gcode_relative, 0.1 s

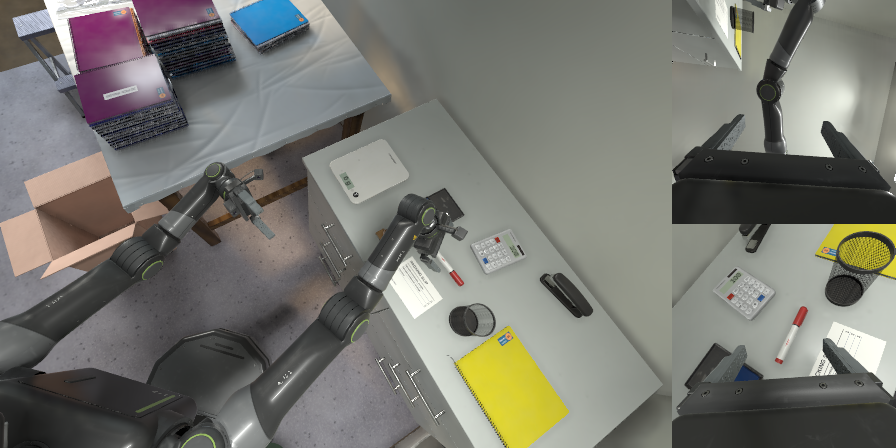R 655 -631 91, -5 -63 -77, -98 17 -8, 110. L 568 -156 152, -51 -83 23, 15 17 97, 110. Camera 350 -348 887, 34 2 -94, 27 -96 7

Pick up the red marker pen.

T1 G91 G1 X0.3 Y0.6 Z-2.5
T2 G91 G1 X-0.5 Y0.2 Z-3.4
